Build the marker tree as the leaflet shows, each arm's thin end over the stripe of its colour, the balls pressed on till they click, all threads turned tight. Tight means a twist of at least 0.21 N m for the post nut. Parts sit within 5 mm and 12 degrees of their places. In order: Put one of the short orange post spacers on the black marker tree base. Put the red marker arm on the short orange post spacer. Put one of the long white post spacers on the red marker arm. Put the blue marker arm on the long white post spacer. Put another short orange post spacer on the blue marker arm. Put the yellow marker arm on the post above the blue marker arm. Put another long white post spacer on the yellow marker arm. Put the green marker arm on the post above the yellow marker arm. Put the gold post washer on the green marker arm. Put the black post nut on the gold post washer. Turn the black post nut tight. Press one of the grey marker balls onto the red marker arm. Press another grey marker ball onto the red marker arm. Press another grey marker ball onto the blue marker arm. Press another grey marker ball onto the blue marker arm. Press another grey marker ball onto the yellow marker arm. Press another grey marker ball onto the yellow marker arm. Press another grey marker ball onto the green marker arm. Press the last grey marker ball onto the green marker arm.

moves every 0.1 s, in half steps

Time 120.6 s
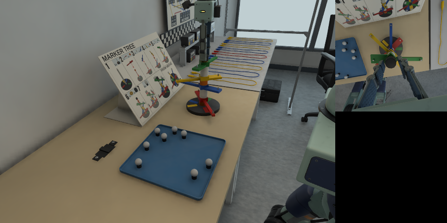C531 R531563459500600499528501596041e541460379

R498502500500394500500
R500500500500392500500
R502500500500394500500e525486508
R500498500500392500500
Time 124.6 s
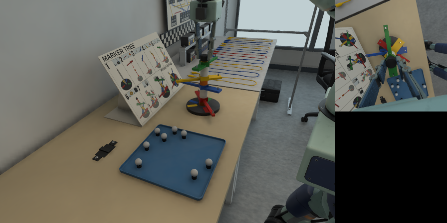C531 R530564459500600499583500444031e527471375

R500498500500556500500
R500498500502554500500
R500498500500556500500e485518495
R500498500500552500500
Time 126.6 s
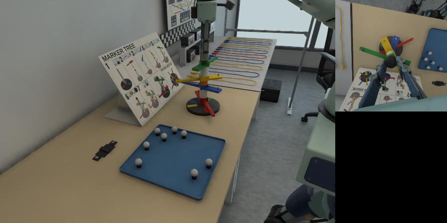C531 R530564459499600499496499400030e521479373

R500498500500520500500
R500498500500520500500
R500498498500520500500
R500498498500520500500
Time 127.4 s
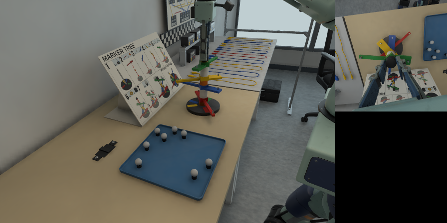C531 R530564459499600500470499405030e519481373

hold
hold
hold
hold
R500500500500498500511
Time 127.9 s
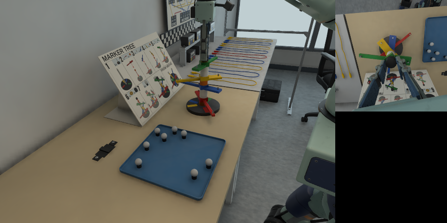C531 R530564459499600500474499403030e520480373

hold
hold
hold
R500496500
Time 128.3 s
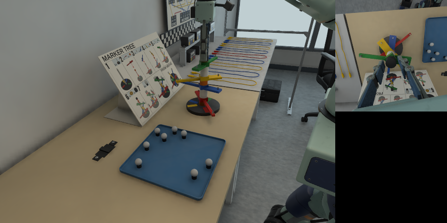C531 R530564459499600500474499403041e520480373

R500486500
R500474498
R499464496
R496464487498500498500
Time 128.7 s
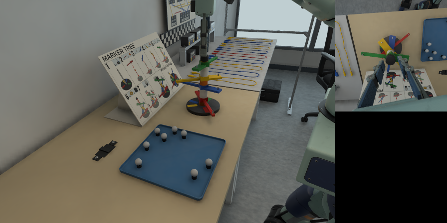C531 R530557458499600500475500403041e521478372

R493476470497500493500
R489496449498502489500e480504454
R481514432496502485500e470514438
R478528417495502483490e467520431
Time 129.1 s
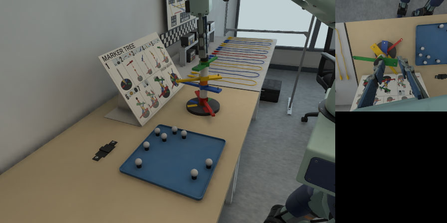C531 R527558446508600497474500404041e517478363

R476538406493502481500e467526421
R475546398494502479500e468534417
R472552392494504479500e472540416
R473556390492504478500e476544417
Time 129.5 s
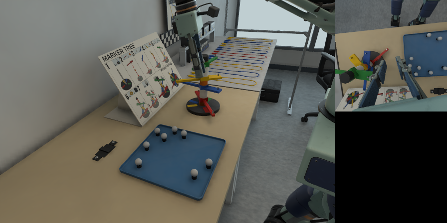C531 R522568423523597493471500404031e511485344

R474556392492504478500
R476558394492502478500
R476560392492502478500
R476560394492504478500e493552436
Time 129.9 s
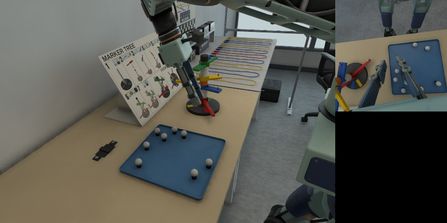C531 R517581400539591488470500405031e508494327

R478562395492504478500e494556440
R479564399491502480500e499548445
R488562408493502484500e502544456
R495560422494504487500
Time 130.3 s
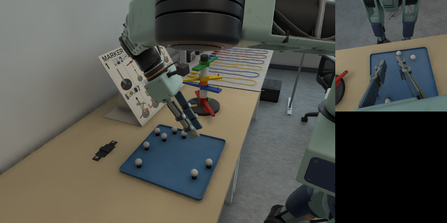C531 R513595378552584483468500405031e507506314

R506554444495502491500
R512546466497502495500
R513532484
R511516494
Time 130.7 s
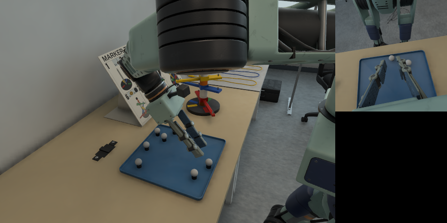C531 R516603372555581481467500406031e508512310

R506506499
hold
R498500500
hold
hold
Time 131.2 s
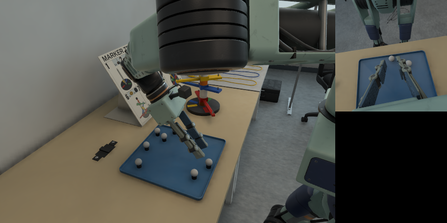C531 R516604371554582481467500406031e508512310

R506512499
R511524496
R517534493
R521538494500500500500e499524494
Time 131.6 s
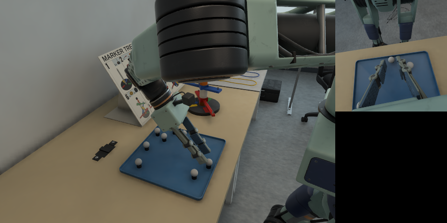C531 R519610370554582481467500406031e508514310

R521532494
R513520496500500500480
R507510497
hold
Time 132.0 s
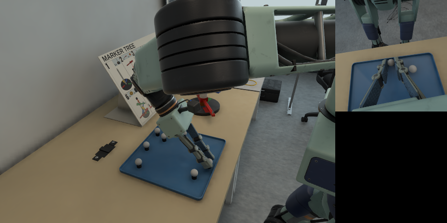C531 R522613370555581480466500406020e507517309

R502502500
R500502500
hold
hold
R500488500
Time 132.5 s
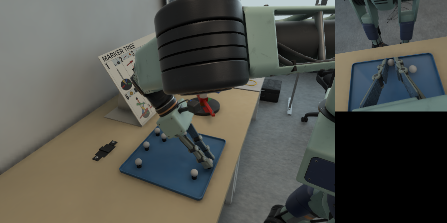C531 R522613370555581480466500406019e507517309

R502474502
R505456517500492500500
R509444540500478500500e504476499
R516444572500462500500e501482504
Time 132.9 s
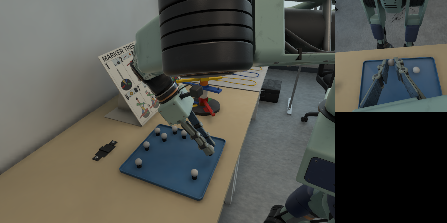C531 R523603376556582486477499403019e508512308

R523450599500448498500
R528458621500438498500
R529464625500434498500
R529470627502432500500e500480514
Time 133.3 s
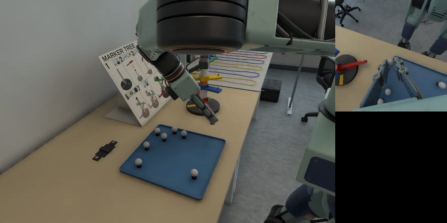C531 R528595398557582508517498402019e508507313

R527476623502434500500e499478516
R524488608502442500500
R519500587502452500500
R514520561504464499500
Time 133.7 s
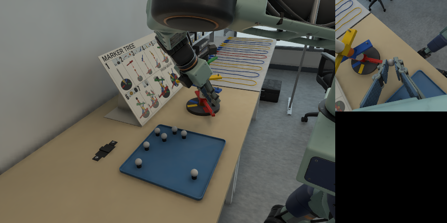C531 R534593423547582533559498419019e507501319

R508536538504478501500
R501538516502490500500
R499526506500496500500
R498514500
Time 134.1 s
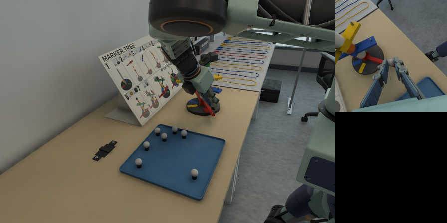C531 R534599427544582537565499424019e506503322

hold
hold
hold
R500502500
R502506500500502502500
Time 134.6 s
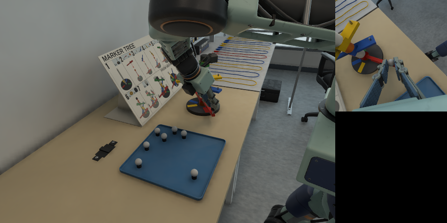C531 R534600427544582537565499424019e506503323

R502510502
R500512502
R498512500
R500512500502500500500
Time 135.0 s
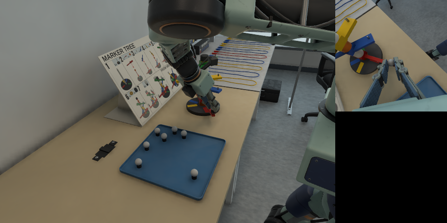C531 R534603427544582536564500423019e505504324

R500512500
R500510500
R500508500
R500510500
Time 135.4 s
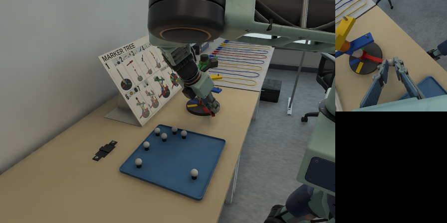C531 R535604427544582537564500423019e505505323

R500514502
R500516502
R500500502
R500500502
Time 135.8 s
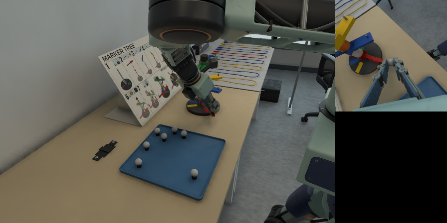C531 R535604427544582537564500423019e505505323

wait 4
R500500502
R500498502
hold
hold
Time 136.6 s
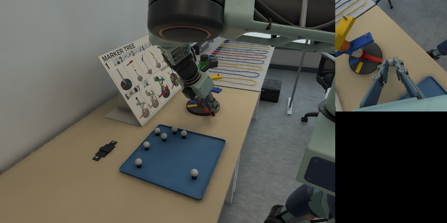C531 R535604427544582537564500423019e505505324

R500498502500500500512
hold
hold
hold
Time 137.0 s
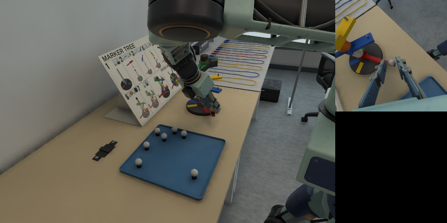C531 R534604427544582537564500423031e505505324

R499496496
R493488493
R484472487
R476456477
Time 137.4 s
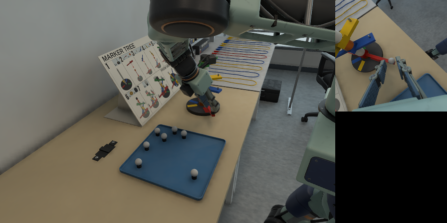C531 R532599425544582537564500423031e506503322

R468452460495502503500
R466460441489504506500
R461474420480504511500
R461488400473504516500e532440477
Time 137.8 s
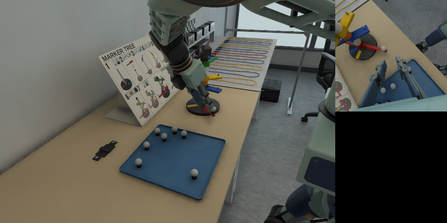C531 R524591410539588527563496422031e511493314

R459496387469506517500
R460502381466506518500
R460508379464504518500
R462512380464504518500e530448503
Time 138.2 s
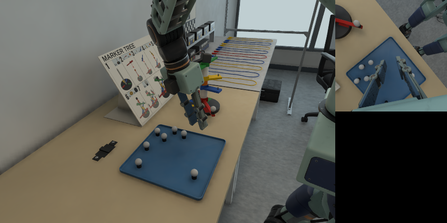C531 R515592384527596503562486423031e519480311

R465516388466504518500e523462506
R469522399469502517500
R480532419476500512500
R491540448484500507500
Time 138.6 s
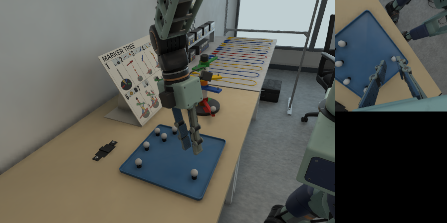C531 R510598364517597484563477426031e523474312

R497538469491502505500
R500528486
R503518494
hold
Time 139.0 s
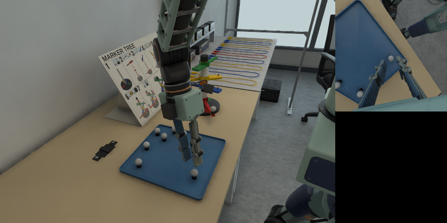C531 R510603361516597482563476426031e521475313

hold
hold
R500510498
R501524496
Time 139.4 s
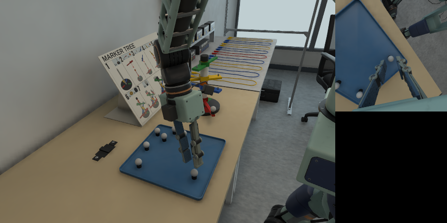C531 R510605361515597482563476426031e521476314

R503536494e484524501
R505540495e482528501
R505532495500500500500e486522502
R503522496500500500480e491514503
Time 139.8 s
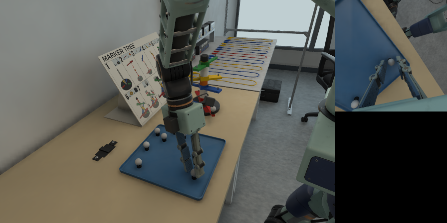C531 R511612360516597481563476426031e517481314

R500510498e496506501
R500504498e498504500
hold
hold
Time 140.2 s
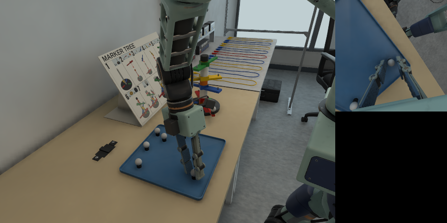C531 R511613360516597481562476426031e517482314

hold
hold
hold
hold
